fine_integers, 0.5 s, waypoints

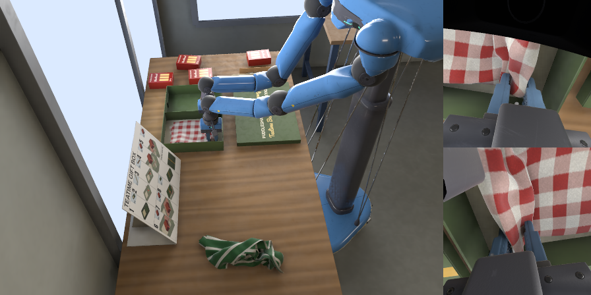R 545 -250 30, 0 0 -100, 98 -20 0, 24. L 558 -122 30, 0 0 -100, -98 20 0, 24. Base. Camera 740 1135 1397, -12 -66 -75, -97 22 -4
54499,-25023,3024,-24301,-19895,27,2368,55812,-12223,3045,-19891,24314,8,2360,0,0,0

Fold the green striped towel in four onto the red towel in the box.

54499,-25023,11024,-25010,-20480,-1573,2368,55812,-12223,11045,-19892,24323,31,2349,6,-14,-1
